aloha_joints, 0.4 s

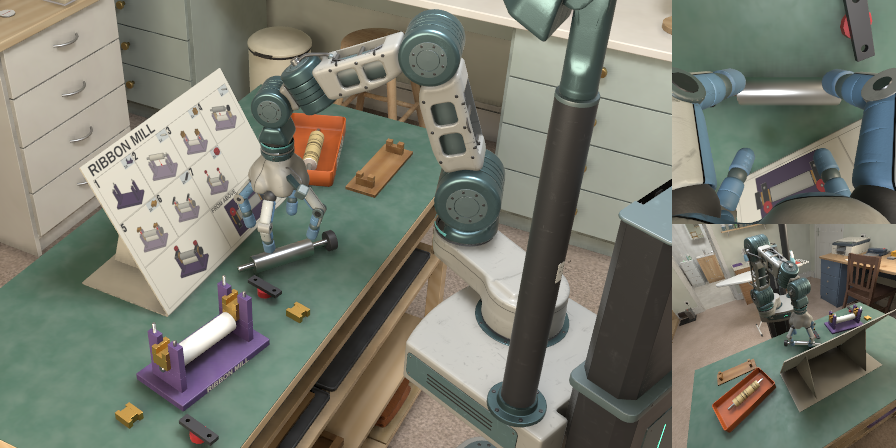R joints 10 -45 11 113 1 57 3, 502 164 78, -1 -2 -100, 86 51 -2, 100, tips 0 -60 158, 59 0 158, 0 60 157, -59 0 158. Torso joints 509. Base. Camera -579 1028 1090, 59 -55 -59, -67 -74 2
[0.171, -0.788, 0.196, 1.975, 0.021, 0.988, 0.060, 0.63, 0.000, -0.060, 0.158, 0.059, 0.000, 0.158, 0.000, 0.060, 0.157, -0.059, 0.000, 0.158, 0.509, 0.000, 0.000, 0.000]

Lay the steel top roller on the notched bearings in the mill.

[0.172, -0.791, 0.200, 1.985, 0.025, 0.970, 0.061, 0.63, 0.000, -0.060, 0.158, 0.060, 0.000, 0.158, 0.000, 0.060, 0.158, -0.060, 0.000, 0.158, 0.510, 0.000, 0.000, 0.000]
